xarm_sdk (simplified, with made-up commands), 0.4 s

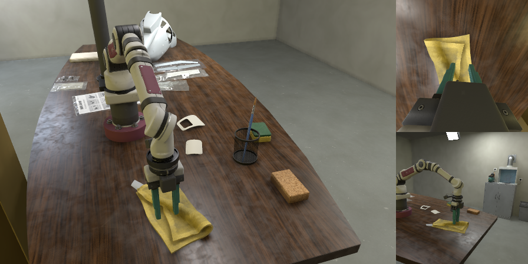R 60 -527 64, 0 1 -100, -100 -8 0, 33. Camera -9 -1053 603, 23 82 -52, 96 -27 0
arm.set_servo_cartesian([60.2, -527.2, 63.6, 179.9, 0.8, -85.1])
arm.set_gripper_position(351)

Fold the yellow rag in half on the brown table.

arm.set_servo_cartesian([78.8, -571.5, 54.2, 180.0, -0.2, -77.2])
